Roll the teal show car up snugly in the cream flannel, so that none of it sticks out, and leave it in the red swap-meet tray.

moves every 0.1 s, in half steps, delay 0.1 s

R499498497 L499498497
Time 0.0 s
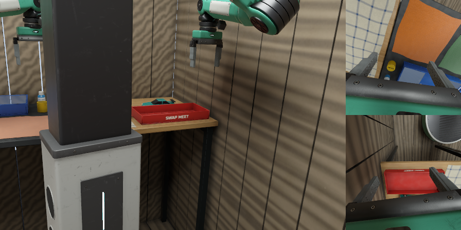C516 R532535535500600501418500443110e563488446 L376541527499600500417499444110e329500448

B500501495
B501505483
B503510467
B504514452
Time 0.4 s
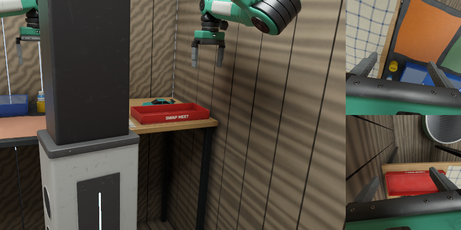C516 R535535531500600500416500446110e563488444 L378541529499600499416499446110e329500450

R497496495 B505517441
B506520434
B507520431
B506519434
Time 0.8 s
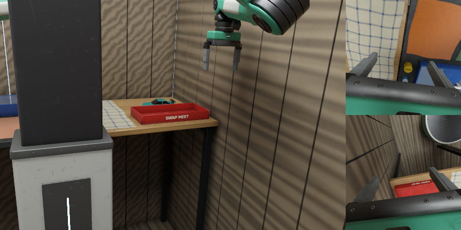C516 R547535507500600500407500464110e555488414 L393541537499600500406499465110e328500472

B505516443
B504514452
B503509467
B501504485
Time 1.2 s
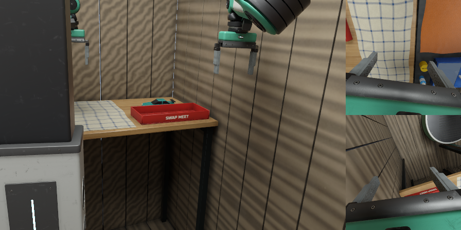C516 R552535491500600500403500477110e548488399 L403541542499600500402499478110e330500484

hold
hold
hold
hold
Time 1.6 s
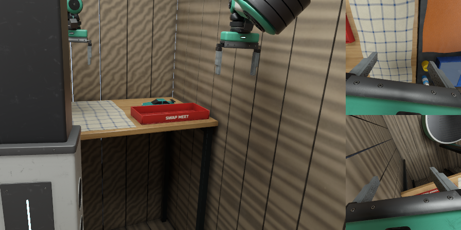C516 R553535489500600500402500478110e547488396 L405541542499600500402499479110e331500487

hold
R497500497 L497502497
R499512497e501516503 L499512497e502514501
R501530498e501532503 L501530498e501532503
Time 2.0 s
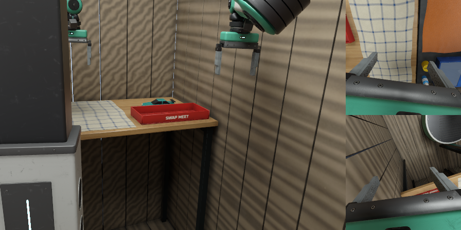C516 R552535489500600500402500478110e547488396 L404542542499600500402499479110e331500487

R499544497e501544503 L501544498e502542501
R499548497e499544502 L499546497e503544499
R499546497e499544502 L497546497e501544498
R499538497e501542503 L499538497e501540503
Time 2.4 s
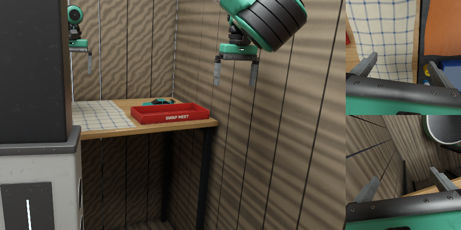C516 R553547489500600500402500478110e547498396 L404553542499600500402499479110e331510486

R499522497e504534501 L499522497e501532504
hold
hold
hold
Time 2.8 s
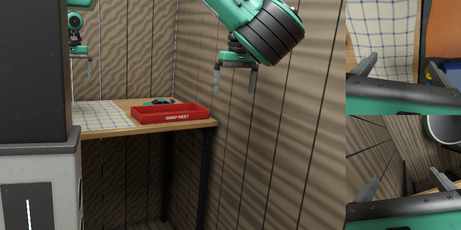C516 R553550489500600500402500478110e547503396 L405556542499600500402499479110e331515487

hold
hold
R491500508500496500500 L499502496500504500489
R484504522500490500497 L501504492500508500477
R471510545500484500500 L502508488500514500500
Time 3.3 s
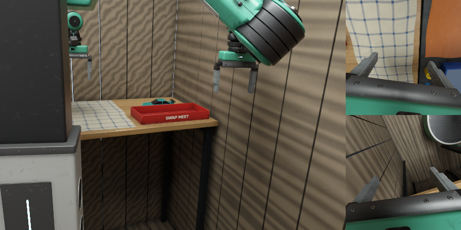C516 R552550490500600500403500477110e547503397 L405556542499600500402499480099e331515487

R458514564500476500500 L504512482500520500489
R448518584500468500500 L508516475500526500500
R441520599500462500497 L510520470501530498489
R438522604502458501500 L510526463501534498500
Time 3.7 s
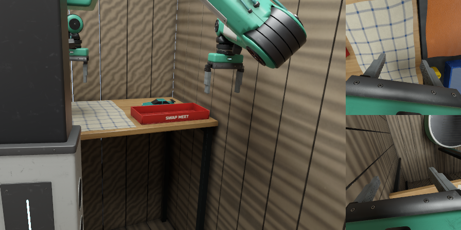C516 R544553504500600500408500461107e555505411 L406559538499600500400499495076e330515486

R435522605502452501500e527514626 L511530459500538500489
R435522605502448501500e518512629 L513534454500542500500
R435520605502446501500e506512632 L514536450500544500488
R435522605501444503500e490514629 L514538448500546500500
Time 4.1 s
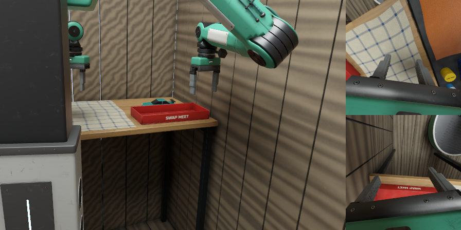C516 R529559530501600500431500428104e561509446 L409567529499600500404499527044e328516483

R435522605501442503496e475518624 L516538449501546498489
R434522607502442501500e462520620 L516540449501546498500
R432522607502442501500e449522614 L514542450498546499500
R431522606501444503500e440522611 L512540456498544499500
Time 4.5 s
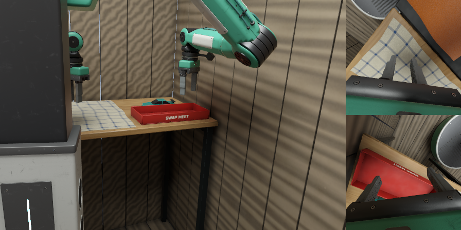C516 R517564550501600500462500407100e557511466 L412575519500600501417499555031e327517482

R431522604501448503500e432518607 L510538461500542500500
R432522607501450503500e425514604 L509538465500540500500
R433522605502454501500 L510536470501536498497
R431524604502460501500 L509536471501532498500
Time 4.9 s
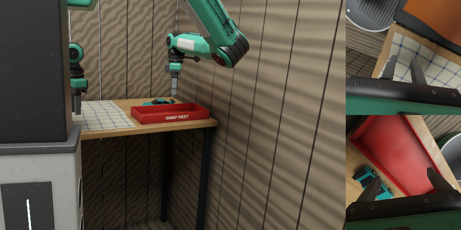C516 R504570573500600499501499400100e543515489 L415584511499600500439499579031e328518481

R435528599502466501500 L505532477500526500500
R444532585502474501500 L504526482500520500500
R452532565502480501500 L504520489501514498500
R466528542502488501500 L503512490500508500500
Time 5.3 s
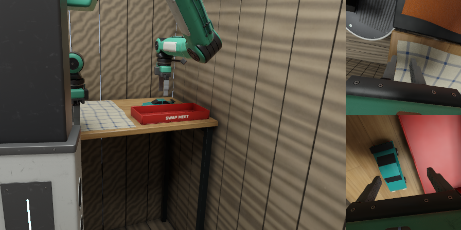C516 R490577596501600499527499404100e522513511 L417592506500600500457500590028e329519480

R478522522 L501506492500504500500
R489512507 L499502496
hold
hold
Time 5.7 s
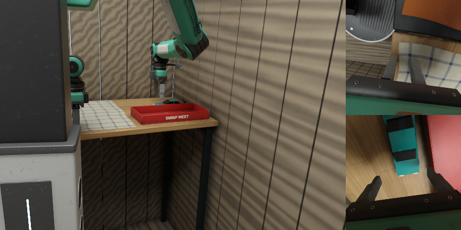C516 R487581601500600500531500405100e517513514 L417593505500600500460500592028e329519480

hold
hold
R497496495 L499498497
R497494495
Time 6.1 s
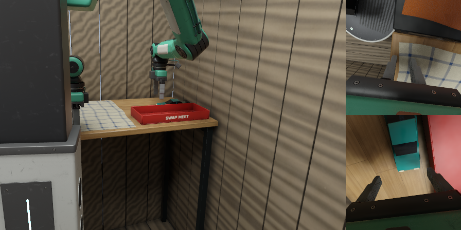C516 R487581601500600500531500405100e517513514 L417593505500600500460500592028e329519480

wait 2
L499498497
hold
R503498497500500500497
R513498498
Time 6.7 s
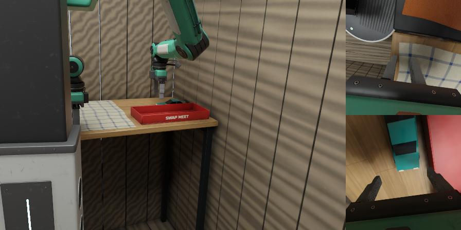C516 R486581601500600500531500405100e517513514 L417593505500600500460500592028e329519480

R531496501500500500495
R553496504
R568496505
R570498505
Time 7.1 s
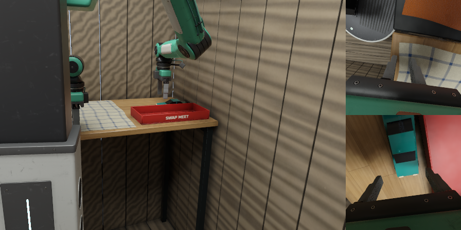C516 R493581602500600500531500405094e520512514 L417593505500600500460500592028e329519480

R553508504
R523528501
R501544496
R497548497
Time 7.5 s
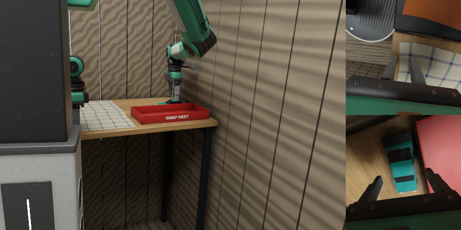C516 R505584603500600500531500405094e523510514 L417593505500600500460500592028e329519480

R499542497
R499552496
R499554496506500502460
R499554496
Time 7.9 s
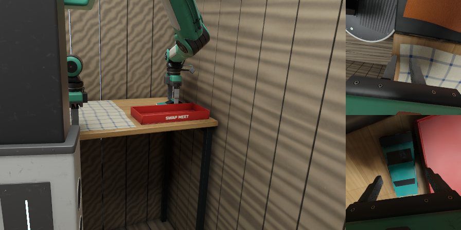C516 R504587603502600497531497405094e518509517 L416593504500600500460500592028e329519480

hold
hold
R504498501500500500500 L503500499
hold
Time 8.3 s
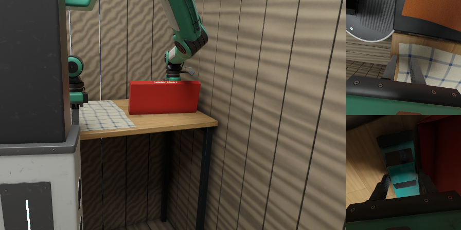C516 R504590603501600497531497405062e517509518 L417593505500600500460500592028e329520480

R499496502
R497496497504500501509
R497496495
R497496495500500500515
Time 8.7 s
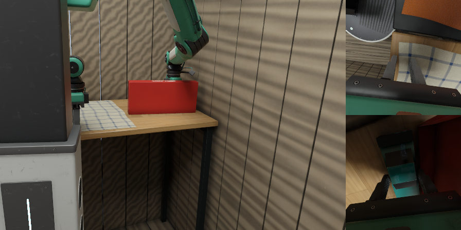C516 R504590604501600496531495405062e517509517 L417593505500600500460500592028e329520480

hold
R499498497
R499506497
R499514497
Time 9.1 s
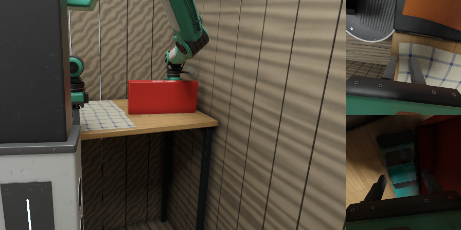C516 R504590604501600495531495405077e517509517 L417593505500600500460500592028e329519480

R499516497
R499516497
R499508497
hold
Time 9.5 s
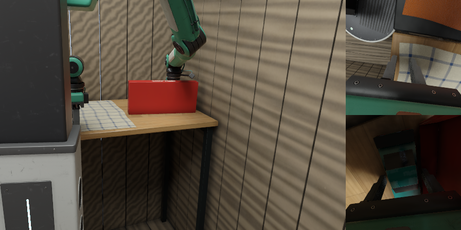C516 R504594604501600495531495405077e514510518 L417593505500600500460500592028e329519480

hold
R499498496501500498477
hold
hold
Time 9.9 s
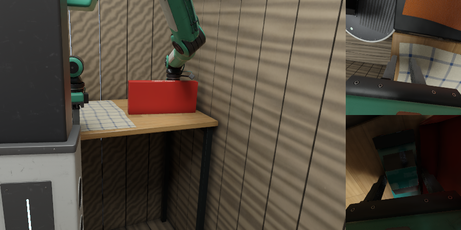C516 R504595604502600495531495405076e515510518 L417593505500600500460500592028e329519480

R499496497
hold
hold
hold
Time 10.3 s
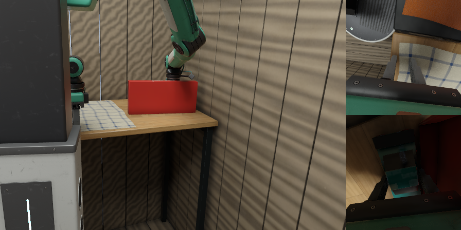C516 R504595604502600496531495405065e515510518 L417593505500600500460500592028e329519480

hold
R491494508
R483492520
R473490533
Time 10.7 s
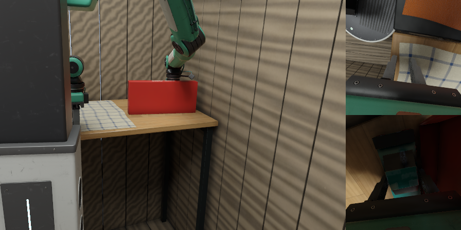C516 R504595605502600495531495405065e514509519 L417593505500600500460500592028e329519480

R464486539
R456470534
R453452523
R448434504
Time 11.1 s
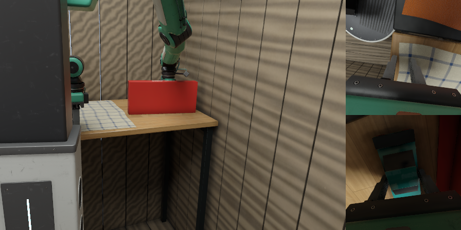C516 R497592613502600495531495405065e502502528 L417593505500600500460500592028e329519480

R437422493502498501500
R424432482
R409448475501498503500
R393468468501496503500
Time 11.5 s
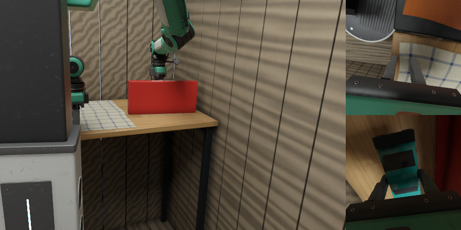C516 R484578613502600497532496405065e505505525 L417593505500600500460500592028e329520480

R390486463500496500500
R388494462502496501500
R387496460502496501500
R388496456502496501500
